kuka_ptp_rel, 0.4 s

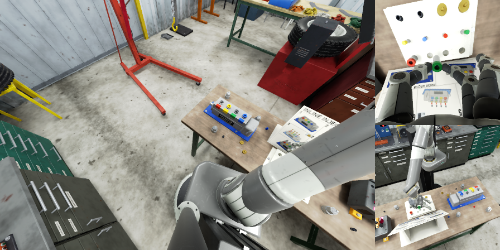R joints 33 31 -21 110 5 49 -136, 390 -388 122, 2 2 -100, 54 84 3, 21, tips 0 -24 175, 30 98 175, 0 20 177, -30 96 176. Torso joints 819. Base. Camera 1 179 820, 46 17 -87, 35 -94 0

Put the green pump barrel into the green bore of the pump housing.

PTP_REL {A1 -12.48, A2 -7.44, A3 -2.98, A4 5.01, A5 -3.44, A6 2.13, A7 19.59}
GRIP(6.0)
